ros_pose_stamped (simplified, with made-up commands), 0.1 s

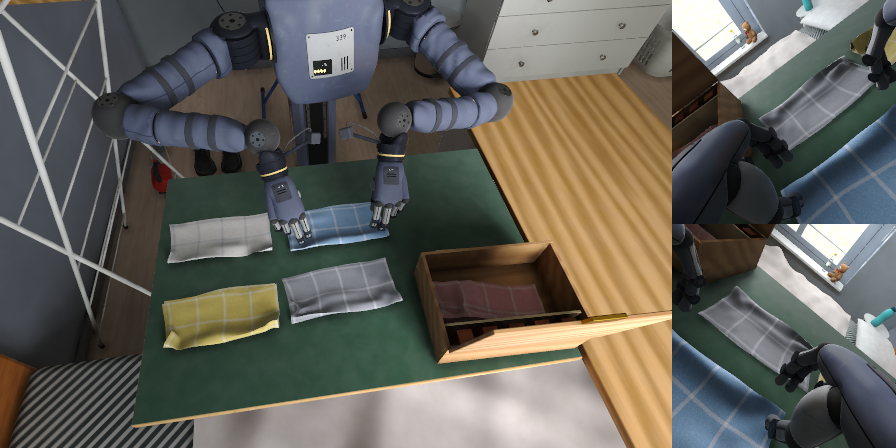R 494 -194 74, 2 12 -99, 100 0 2, 34, tips 15 24 124, 24 74 125, 6 74 125, -10 40 65, -21 39 59. L 516 -18 76, -1 -12 -99, -97 25 -2, 35, tips 16 -23 124, 24 -73 125, 6 -74 125, -10 -40 66, -21 -39 59. Base. Camera 998 -274 799, -55 18 -82, 31 95 0
right_pose: {position: {x: 0.4939, y: -0.1942, z: 0.0740}, orientation: {x: -0.704, y: -0.708, z: -0.049, w: 0.033}}
right_gripper: {position: 0.0342}
right_thumb: {thumb_x: 0.0151, thumb_y: 0.0244, thumb_z: 0.1239}
right_index: {index_x: 0.0237, index_y: 0.0736, index_z: 0.1250}
right_middle: {middle_x: 0.0064, middle_y: 0.0737, middle_z: 0.1249}
right_ring: {ring_x: -0.0098, ring_y: 0.0402, ring_z: 0.0655}
right_little: {little_x: -0.0213, little_y: 0.0394, little_z: 0.0591}
left_pose: {position: {x: 0.5159, y: -0.0181, z: 0.0763}, orientation: {x: 0.610, y: -0.791, z: 0.043, w: 0.038}}
left_gripper: {position: 0.0354}
left_thumb: {thumb_x: 0.0156, thumb_y: -0.0231, thumb_z: 0.1240}
left_index: {index_x: 0.0237, index_y: -0.0733, index_z: 0.1250}
left_middle: {middle_x: 0.0062, middle_y: -0.0736, middle_z: 0.1250}
left_ring: {ring_x: -0.0099, ring_y: -0.0400, ring_z: 0.0656}
left_little: {little_x: -0.0212, little_y: -0.0389, little_z: 0.0589}
base: {forward: 0.0000, left: 0.0000, turn_left: 0.000}

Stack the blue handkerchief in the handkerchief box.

right_pose: {position: {x: 0.5029, y: -0.1902, z: 0.0569}, orientation: {x: -0.699, y: -0.713, z: -0.048, w: 0.035}}
right_gripper: {position: 0.0310}
right_thumb: {thumb_x: 0.0151, thumb_y: 0.0214, thumb_z: 0.1239}
right_index: {index_x: 0.0237, index_y: 0.0716, index_z: 0.1250}
right_middle: {middle_x: 0.0064, middle_y: 0.0717, middle_z: 0.1249}
right_ring: {ring_x: -0.0098, ring_y: 0.0402, ring_z: 0.0665}
right_little: {little_x: -0.0213, little_y: 0.0393, little_z: 0.0602}
left_pose: {position: {x: 0.5240, y: -0.0211, z: 0.0592}, orientation: {x: 0.605, y: -0.794, z: 0.042, w: 0.040}}
left_gripper: {position: 0.0310}
left_thumb: {thumb_x: 0.0146, thumb_y: -0.0221, thumb_z: 0.1240}
left_index: {index_x: 0.0237, index_y: -0.0723, index_z: 0.1250}
left_middle: {middle_x: 0.0062, middle_y: -0.0716, middle_z: 0.1250}
left_ring: {ring_x: -0.0099, ring_y: -0.0400, ring_z: 0.0666}
left_little: {little_x: -0.0212, little_y: -0.0389, little_z: 0.0600}
base: {forward: 0.0001, left: 0.0000, turn_left: 0.000}
